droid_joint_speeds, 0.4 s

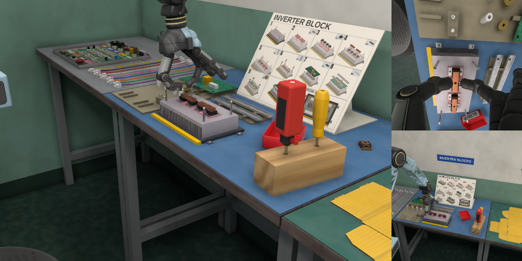R joints 23 29 7 116 -13 30 -1, 635 -199 84, 8 -8 -99, 99 -9 9, 14, tips 0 -20 158, 30 122 159, 0 17 160, -30 122 159. Torso joints 461. Base. Camera -87 -1140 457, 58 71 -40, 78 -63 0

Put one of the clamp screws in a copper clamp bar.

[-0.18, 0.01, 0.09, -0.01, 0.14, 0.18, 0.16, 0.91, 0.000, 0.000, 0.000, 0.000, 0.002, -0.003, 0.000, 0.000, 0.000, 0.000, 0.002, -0.001, 0.000, 0.000, 0.000, 0.000]
